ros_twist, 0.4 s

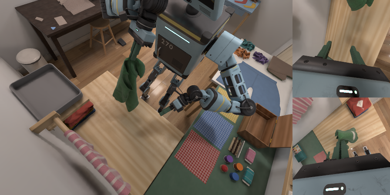R 474 -16 1295, 42 1 -91, -31 -94 -15, 3. L 435 215 991, 67 -32 -67, -71 -2 -71, 60. Base. Camera 788 253 1709, -43 -21 -87, -65 75 14

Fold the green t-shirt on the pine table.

right_twist: {linear: {x: 0.000, y: 0.000, z: 0.000}, angular: {x: 0.00, y: 0.00, z: 0.00}}
right_gripper: {position: 0.005}
left_twist: {linear: {x: 0.000, y: 0.000, z: 0.000}, angular: {x: 0.00, y: 0.00, z: 0.00}}
left_gripper: {position: 0.060}
cmd_vel: {linear: {x: -0.008, y: 0.080}, angular: {z: 0.001}}
